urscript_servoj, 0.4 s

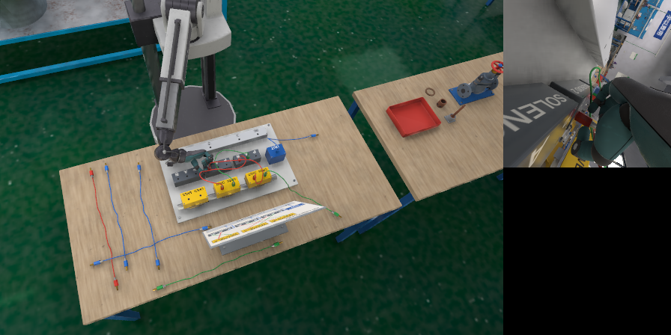R joints 26 69 184 -111 89 -14, 704 -86 877, 80 48 -35, -54 83 -10, 9, tips 17 28 104, 18 68 105, 6 35 83, -8 31 73, -18 31 66. Torso joints 708. Base. Camera 1343 -264 2276, -37 23 -90, 36 93 9
servoj([0.4531, 1.2063, 0.184, -1.9308, 1.5496, -0.2443])
rq_move(230)
set_thumb([0.017, 0.028, 0.104])
set_index([0.018, 0.068, 0.105])
set_middle([0.006, 0.035, 0.083])
set_ring([-0.008, 0.031, 0.073])
set_little([-0.018, 0.031, 0.066])
set_torso([0.708])
set_base([0.000, 0.000, 0.0000])

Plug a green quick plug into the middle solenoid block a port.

servoj([0.4803, 1.2135, 0.172, -1.9404, 1.5760, -0.2466])
rq_move(231)
set_middle([0.006, 0.036, 0.086])
set_ring([-0.009, 0.031, 0.077])
set_little([-0.018, 0.033, 0.070])
